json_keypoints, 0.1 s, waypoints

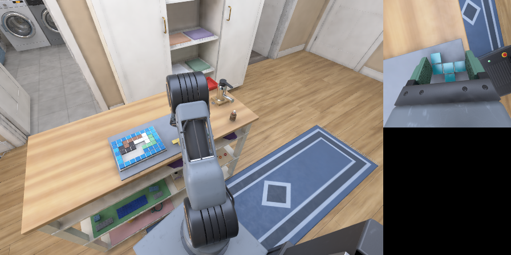R 405 -323 840, -19 -63 -75, -96 29 0, 72. Base. Camera -1 113 1514, 50 -45 -74, -67 -74 0
{"arm": {"points": [427.7, -247.8, 930.6, 448.6, -336.9, 840.2, 360.4, -310.0, 840.4]}, "base": [0.0, 0.0, 0.000]}

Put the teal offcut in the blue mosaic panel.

{"arm": {"points": [430.0, -240.7, 951.9, 446.4, -328.3, 861.5, 367.6, -304.2, 861.5]}, "base": [0.3, 0.0, 0.000]}
